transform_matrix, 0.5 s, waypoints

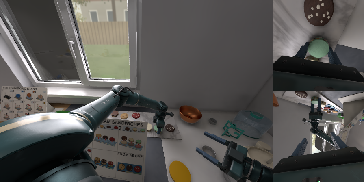R 477 -27 212, 19 97 -16, -94 14 -30, 80. L 557 216 27, 1 0 -100, -82 -57 0, 62. Base. Head 39 30. Camera 100 57 618, 67 54 -50, 63 -78 0
right matrix: 0.273 -0.943 0.193 0.477 -0.205 0.139 0.969 -0.027 -0.940 -0.304 -0.155 0.212; gripper: 0.080
left matrix: 0.568 -0.823 0.006 0.557 -0.823 -0.568 -0.005 0.216 0.007 -0.002 -1.000 0.027; gripper: 0.062
base: 0.000 0.000 0.000
head: 0.680 0.523

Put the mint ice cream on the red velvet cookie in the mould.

right matrix: 0.273 -0.943 0.192 0.477 -0.204 0.139 0.969 -0.025 -0.940 -0.304 -0.154 0.209
left matrix: 0.672 -0.740 0.009 0.540 -0.740 -0.672 -0.003 0.251 0.008 -0.004 -1.000 0.073; gripper: 0.059
head: 0.679 0.523
